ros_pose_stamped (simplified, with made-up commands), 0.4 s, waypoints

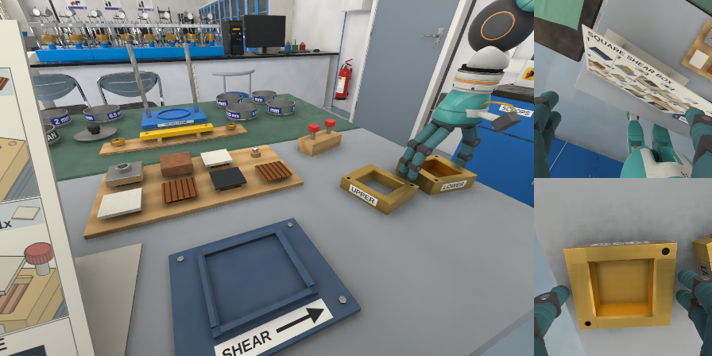R 204 -586 30, 0 1 -100, 52 85 1, 113, tips 0 -66 145, 12 64 146, -12 64 146. L 504 205 425, 0 0 -100, 0 -100 0, 126, tips 0 75 145, 12 -74 147, -12 -74 147. Base. Head -46 33. Camera 170 -64 260, 58 -60 -54, -72 -70 0
right_pose: {position: {x: 0.2037, y: -0.5861, z: 0.0301}, orientation: {x: 0.271, y: 0.963, z: 0.003, w: 0.001}}
right_gripper: {position: 0.1130}
right_thumb: {thumb_x: 0.0000, thumb_y: -0.0657, thumb_z: 0.1454}
right_index: {index_x: 0.0115, index_y: 0.0644, index_z: 0.1465}
right_middle: {middle_x: -0.0115, middle_y: 0.0644, middle_z: 0.1465}
left_pose: {position: {x: 0.5043, y: 0.2055, z: 0.4249}, orientation: {x: 1.000, y: 0.001, z: 0.001, w: 0.000}}
left_gripper: {position: 0.1261}
left_thumb: {thumb_x: 0.0000, thumb_y: 0.0751, thumb_z: 0.1454}
left_index: {index_x: 0.0115, index_y: -0.0740, index_z: 0.1466}
left_middle: {middle_x: -0.0115, middle_y: -0.0740, middle_z: 0.1466}
base: {forward: 0.0000, left: 0.0000, turn_left: 0.000}
head: {pan: -0.801, tilt: 0.575}

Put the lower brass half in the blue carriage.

right_pose: {position: {x: 0.2031, y: -0.5860, z: 0.0259}, orientation: {x: 0.264, y: 0.964, z: 0.004, w: 0.001}}
right_gripper: {position: 0.1021}
right_thumb: {thumb_x: 0.0000, thumb_y: -0.0557, thumb_z: 0.1454}
right_index: {index_x: 0.0115, index_y: 0.0554, index_z: 0.1465}
right_middle: {middle_x: -0.0115, middle_y: 0.0554, middle_z: 0.1465}
left_pose: {position: {x: 0.5038, y: 0.2053, z: 0.4254}, orientation: {x: 1.000, y: 0.001, z: 0.002, w: 0.000}}
base: {forward: -0.0007, left: -0.0002, turn_left: 0.000}
